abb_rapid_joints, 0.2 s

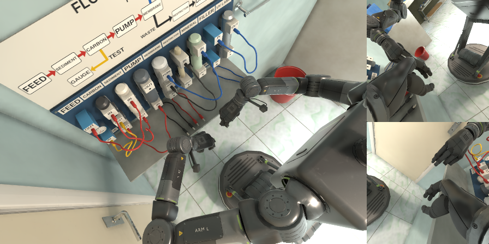R joints 33 23 -53 105 -120 74 149, 347 9 39, 0 0 -100, 2 100 0, 20, tips 15 29 124, 24 65 126, 6 65 125, -10 40 66, -22 39 60. L joints 56 62 -78 112 -78 59 115, 320 192 64, 0 1 -100, 23 97 1, 21, tips 15 -29 125, 24 -65 126, 6 -65 125, -10 -40 67, -22 -39 60. Torso joints 379. Base. Camera 151 337 972, 35 -16 -92, -64 -76 -11
T_ROB_R: MoveAbsJ [33.2,23.2,-53.0,105.3,-120.0,73.7,148.5], vmax, fine, tool0;
T_ROB_R: g_MoveTo 20.5;
T_ROB_R: Set_thumb [14.7,29.2,124.4];
T_ROB_R: Set_index [23.9,64.8,125.8];
T_ROB_R: Set_middle [6.0,64.6,125.4];
T_ROB_R: Set_ring [-9.9,40.3,66.1];
T_ROB_R: Set_little [-21.5,38.8,59.7];
T_ROB_L: MoveAbsJ [55.6,62.0,-77.9,111.6,-78.1,59.4,114.5], vmax, fine, tool0;
T_ROB_L: g_MoveTo 20.6;
T_ROB_L: Set_thumb [15.1,-29.3,124.7];
T_ROB_L: Set_index [23.5,-64.6,125.7];
T_ROB_L: Set_middle [6.0,-65.2,125.1];
T_ROB_L: Set_ring [-9.6,-39.8,66.5];
T_ROB_L: Set_little [-21.6,-38.7,60.0];
Set_torso [378.7];
Set_base [0.0,0.0,0.0];

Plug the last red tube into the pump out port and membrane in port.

T_ROB_R: MoveAbsJ [39.2,12.4,-54.2,90.5,-121.1,72.4,146.5], vmax, fine, tool0;
T_ROB_R: g_MoveTo 21.0;
T_ROB_R: Set_index [23.9,65.0,125.8];
T_ROB_R: Set_middle [5.8,64.5,125.5];
T_ROB_R: Set_ring [-10.2,40.2,65.6];
T_ROB_R: Set_little [-21.3,38.9,59.8];
T_ROB_L: g_MoveTo 20.8;
T_ROB_L: Set_thumb [15.0,-29.3,124.7];
T_ROB_L: Set_index [23.6,-64.6,125.7];
T_ROB_L: Set_middle [6.0,-65.1,125.1];
T_ROB_L: Set_ring [-10.2,-39.9,67.2];
T_ROB_L: Set_little [-21.4,-38.7,60.0];
Set_base [0.0,0.2,0.0];
